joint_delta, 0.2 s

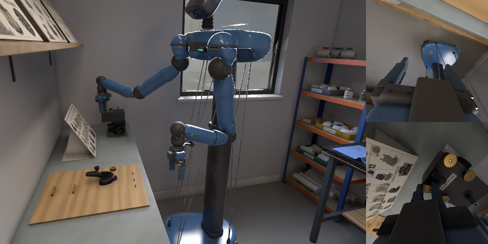R joints 46 47 59 0 -106 8, 501 -653 1062, 0 0 -100, -81 -59 0, 23. L joints 5 -20 131 0 -111 -5, 299 234 954, 0 0 -100, 0 -100 0, 94. Torso joints 789. Base. Camera 758 1171 1541, -44 -85 -30, -89 45 4

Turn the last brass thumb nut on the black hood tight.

R500499500500501575477 B500500500
